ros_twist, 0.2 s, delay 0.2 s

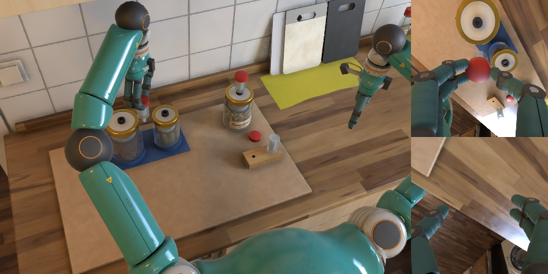R 423 -358 200, 0 0 -100, 72 -69 0, 93, tips 0 -56 146, 12 54 146, -12 55 146. L 558 208 255, -4 2 -100, 83 -56 -4, 28, tips 0 22 144, 12 -23 146, -12 -22 146. Base. Camera -211 270 1021, 61 -19 -77, -27 -96 2

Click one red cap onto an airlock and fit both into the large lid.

right_twist: {linear: {x: 0.000, y: 0.000, z: 0.000}, angular: {x: 0.00, y: 0.00, z: 0.00}}
right_gripper: {position: 0.093}
right_thumb: {thumb_x: 0.000, thumb_y: 0.000, thumb_z: 0.000}
right_index: {index_x: 0.000, index_y: 0.000, index_z: 0.000}
right_middle: {middle_x: 0.000, middle_y: 0.000, middle_z: 0.000}
left_twist: {linear: {x: 0.014, y: 0.042, z: -0.006}, angular: {x: 0.00, y: 0.00, z: 0.00}}
left_gripper: {position: 0.013}
left_thumb: {thumb_x: 0.000, thumb_y: 0.000, thumb_z: 0.000}
left_index: {index_x: 0.000, index_y: 0.000, index_z: 0.000}
left_middle: {middle_x: 0.000, middle_y: 0.000, middle_z: 0.000}
cmd_vel: {linear: {x: 0.000, y: 0.000}, angular: {z: 0.00}}
